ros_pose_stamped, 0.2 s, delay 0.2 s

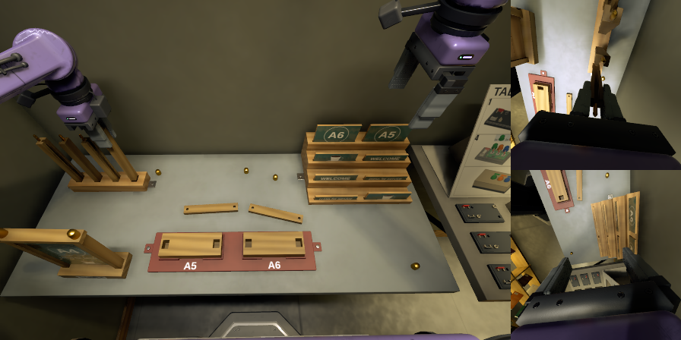R 467 -271 376, 0 0 -100, 100 0 0, 94. L 542 353 210, 0 0 -100, 100 0 0, 22. Head -1 54. Camera 123 0 656, 58 -1 -81, -2 -100 0
right_pose: {position: {x: 0.4665, y: -0.2708, z: 0.3756}, orientation: {x: 0.709, y: 0.705, z: 0.000, w: 0.002}}
right_gripper: {position: 0.0940}
left_pose: {position: {x: 0.5418, y: 0.3533, z: 0.2096}, orientation: {x: -0.706, y: -0.708, z: 0.001, w: 0.002}}
left_gripper: {position: 0.0216}
head: {pan: -0.016, tilt: 0.951}

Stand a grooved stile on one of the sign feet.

right_pose: {position: {x: 0.4681, y: -0.3411, z: 0.3072}, orientation: {x: 0.709, y: 0.705, z: 0.001, w: 0.001}}
left_pose: {position: {x: 0.5166, y: 0.2831, z: 0.2486}, orientation: {x: -0.706, y: -0.708, z: 0.014, w: 0.000}}
left_gripper: {position: 0.0001}
